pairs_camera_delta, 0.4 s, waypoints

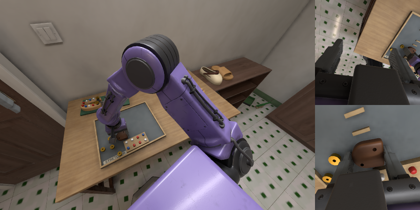R -210 174 610, 0 66 75, 94 -26 23, 61. L -533 36 342, 0 66 75, 78 -47 41, 94. Base. Head -39 49. Camera 598, 0 -66 -75

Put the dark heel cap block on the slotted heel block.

R: position x=+4 y=-25 z=-23 rotation rx=+0.0 ry=-0.1 rz=+0.0 grip=-10 | L: position x=+0 y=+0 z=+0 | base forward=+0 left=+0 turn_left=+0.0 | head pan=+0.1 tilt=+0.0
